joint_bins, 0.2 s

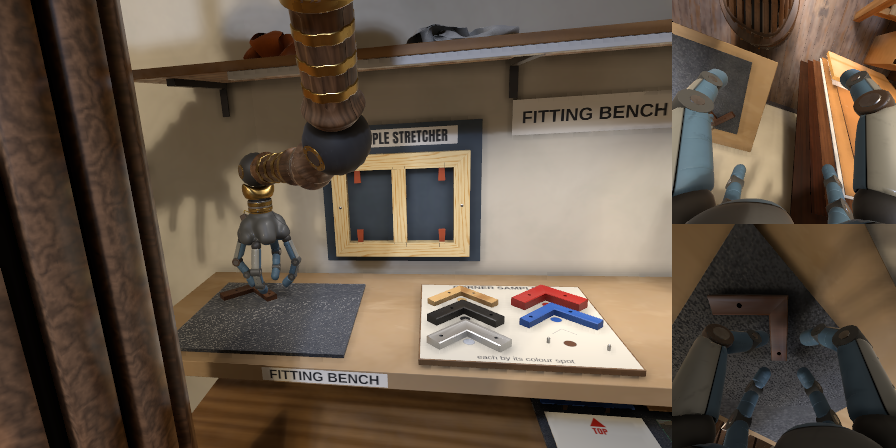R joints -5 35 -53 61 27 -84 132, 632 115 53, 0 -1 -100, 13 -99 1, 67, tips 0 -43 179, 44 0 179, 0 44 179, -43 0 179. L joints 99 61 -104 142 61 -105 24, 384 386 343, 0 0 -100, -95 32 0, 195, tips 0 110 179, 110 0 179, 0 -110 179, -110 0 179. Torso joints 672. Base. Camera -313 -398 465, 92 31 -25, 31 -95 -7

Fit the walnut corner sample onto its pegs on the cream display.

121 131 130 121 130 132 130 87 128 128 128 128 128 128 128 128 128 128 128 128 128 128 128 128 128 128 128 255 128 128 128 128 128 128 128 128 128 128 128 128 128 128 128 128
